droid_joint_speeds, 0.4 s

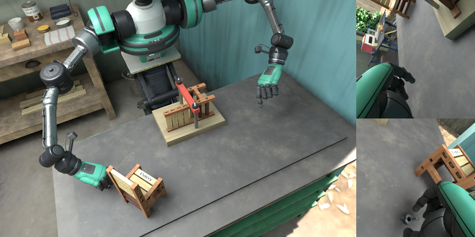R joints 84 54 -86 47 126 -69 -80, 589 -412 44, 1 0 -100, 47 88 0, 19, tips 15 23 124, 15 70 125, 6 44 74, -10 40 66, -22 40 59. L joints -53 120 47 88 134 -40 -78, 590 295 142, 36 10 -93, -27 96 0, 55, tips 15 0 125, 15 -94 126, 6 -44 74, -10 -41 66, -21 -39 59. Torso joints 249. Base. Camera 1121 -271 843, -64 21 -74, 40 91 -9

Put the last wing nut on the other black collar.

[-0.09, -0.05, 0.03, -0.06, 0.01, 0.05, -0.06, 0.88, -0.001, 0.015, 0.000, 0.002, -0.014, 0.000, 0.000, 0.000, 0.000, 0.000, 0.000, 0.000, 0.000, 0.000, 0.000, 0.00, 0.00, 0.00, 0.00, 0.00, 0.00, 0.00, 0.43, 0.000, 0.000, 0.000, 0.000, 0.000, 0.000, 0.000, 0.000, 0.000, 0.000, 0.000, 0.000, 0.000, 0.000, 0.000, 0.000, 0.000, 0.000, 0.000]
